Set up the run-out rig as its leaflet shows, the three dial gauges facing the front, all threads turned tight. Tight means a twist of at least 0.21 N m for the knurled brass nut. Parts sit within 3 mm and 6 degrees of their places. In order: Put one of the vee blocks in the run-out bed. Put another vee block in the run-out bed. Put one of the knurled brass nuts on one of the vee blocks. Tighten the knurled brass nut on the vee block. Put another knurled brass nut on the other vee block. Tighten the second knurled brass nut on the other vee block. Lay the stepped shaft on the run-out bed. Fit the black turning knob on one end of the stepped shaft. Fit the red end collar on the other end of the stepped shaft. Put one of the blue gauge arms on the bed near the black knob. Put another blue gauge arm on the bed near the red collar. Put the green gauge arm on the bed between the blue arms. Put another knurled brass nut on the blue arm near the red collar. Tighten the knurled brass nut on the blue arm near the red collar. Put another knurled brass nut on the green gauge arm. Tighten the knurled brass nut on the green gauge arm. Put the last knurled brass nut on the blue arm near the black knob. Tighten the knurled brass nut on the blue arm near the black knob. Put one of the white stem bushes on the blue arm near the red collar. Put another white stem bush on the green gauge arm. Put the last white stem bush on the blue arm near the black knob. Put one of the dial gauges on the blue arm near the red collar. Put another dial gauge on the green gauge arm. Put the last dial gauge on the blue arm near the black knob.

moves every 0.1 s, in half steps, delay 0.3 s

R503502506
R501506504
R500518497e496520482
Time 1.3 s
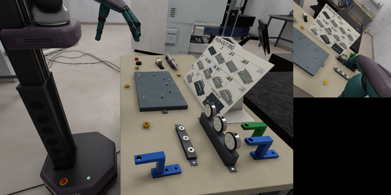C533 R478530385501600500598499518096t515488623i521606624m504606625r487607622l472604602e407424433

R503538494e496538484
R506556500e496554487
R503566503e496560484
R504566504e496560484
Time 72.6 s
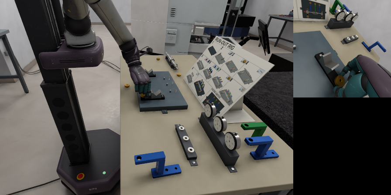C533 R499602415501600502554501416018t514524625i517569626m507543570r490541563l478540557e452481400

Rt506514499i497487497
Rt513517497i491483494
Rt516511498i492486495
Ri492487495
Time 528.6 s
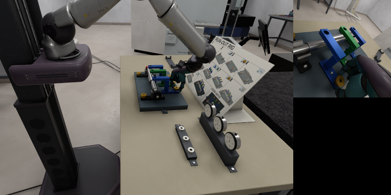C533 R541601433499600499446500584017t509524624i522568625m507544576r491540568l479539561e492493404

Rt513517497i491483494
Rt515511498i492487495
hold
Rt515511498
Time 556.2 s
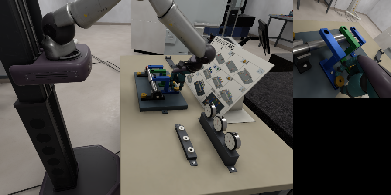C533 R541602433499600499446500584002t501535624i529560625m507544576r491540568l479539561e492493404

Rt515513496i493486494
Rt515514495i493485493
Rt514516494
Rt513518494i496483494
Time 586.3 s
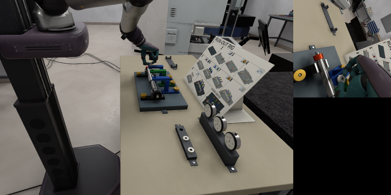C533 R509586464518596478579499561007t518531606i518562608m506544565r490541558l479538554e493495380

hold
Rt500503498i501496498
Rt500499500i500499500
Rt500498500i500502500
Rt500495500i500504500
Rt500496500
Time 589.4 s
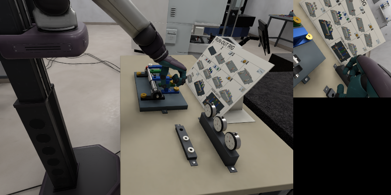C533 R530579385509596475595499531014t517526606i517568607m506543574r490540566l478539559e446470345

R524574403500518500500e523570477
R520600421500518500500e526604469
R513606442500514500500e520614469
R509600463500510500500e517610475
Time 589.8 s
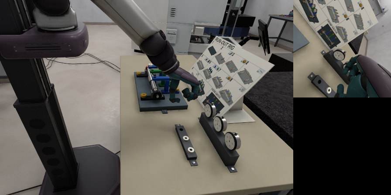C533 R536583363506597475598500522014t517526606i517568607m506543574r490540566l478539559e446473344

R503574480
R499542493
hold
hold
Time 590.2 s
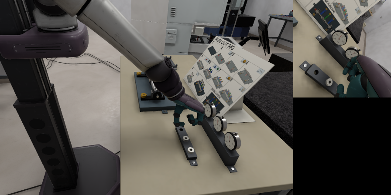C533 R539598354504597475599500514014t517526606i517568607m506543574r490540566l478539559e447486340

hold
hold
hold
hold
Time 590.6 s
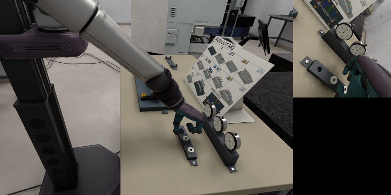C533 R539604353503597475599500513014t517526606i517568607m506543574r490540566l478539559e447492339

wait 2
R497518503
R497536503500502500500
R494548503
R494542503
R496526501
hold
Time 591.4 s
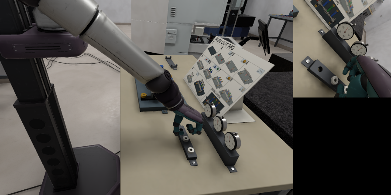C533 R539607353503597475599500513014t517526606i517568607m506543574r490540566l478539559e448497338

hold
hold
hold
Rt501505500i501495500
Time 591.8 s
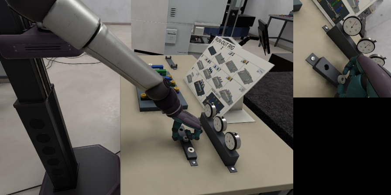C533 R539611353503597475599500513014t517526606i517568607m506543574r490540566l478539559e448500338

hold
Rt500504500
Rt500502500i500495500
Rt500499499i500498499r500501499
Rt500502498i500495498m500500497r500500497l501501498
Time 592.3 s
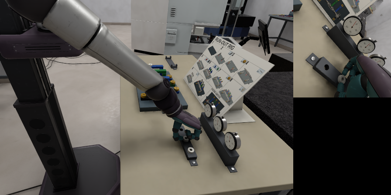C533 R539611353503597475599500513009t518530606i518564608m506543574r490540566l478539559e448500338

Rt500506497i501494496
Rm500500497r500500497l501501497
Rt501507498i501493497m500500497r500500497
Rm500500497l500500498
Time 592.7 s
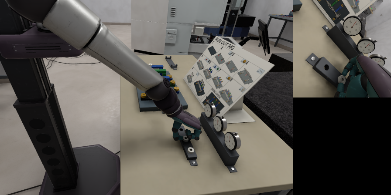C533 R539611353503597475599500513007t517530606i518562607m506543571r491540564l479539558e448500338

Ri501492497m500500497r500500497l500500498
Rm500500497l500500498
Rm500500497r500500497l500501498
hold
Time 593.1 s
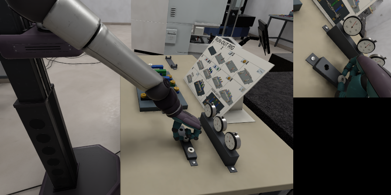C533 R539611353503597475599500513007t518531606i518562607m506543568r491540561l479540556e448500338

Rm500500498r499501498l501499500
hold
hold
Rt500507497r500500499l501499501
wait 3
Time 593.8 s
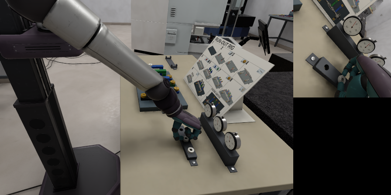C533 R539611353503597475599500513007t518531606i518562608m506544564r490540558l479539554e448500338

hold
hold
hold
R496486501
R497470503
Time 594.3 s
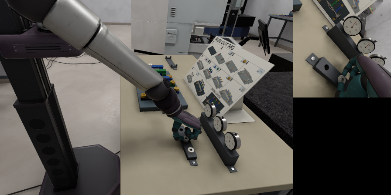C533 R539611353503597475599500513007t518531606i518562608m506544564r490540558l479539554e448500338

R496444510e507444510
R491422520500500503500e513422518
R487402535499500504500
R483392551499500507500
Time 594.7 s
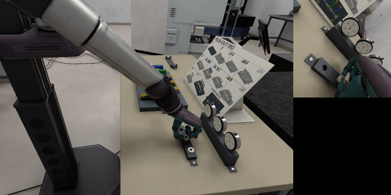C533 R539609353503597475599500513007t518531606i518562608m506544564r490540558l479539554e448498338

R478398572499500510500e528380554
R473412589499500510500
R464440606499500510500
R461464617499500510500e535456541
